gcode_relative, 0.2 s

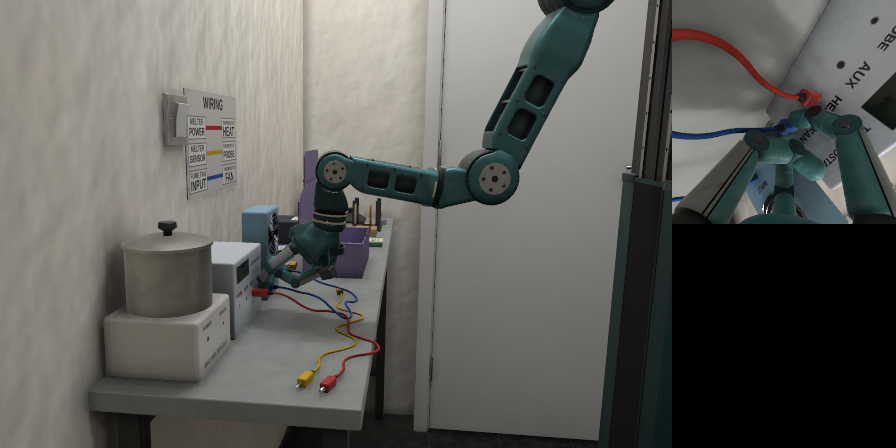R 584 52 849, 71 -2 -70, 70 -2 71, 21, tips 0 29 106, 13 7 148, -11 6 147. Base. Camera 364 1014 1130, 10 -98 -17, -99 -11 1

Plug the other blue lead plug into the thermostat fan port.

G91 G1 X-0.4 Y0.1 Z0.0 A0.0 B0.0 C0.0 S6.2
M100 (thumb) 0.0 0.0 -1.1
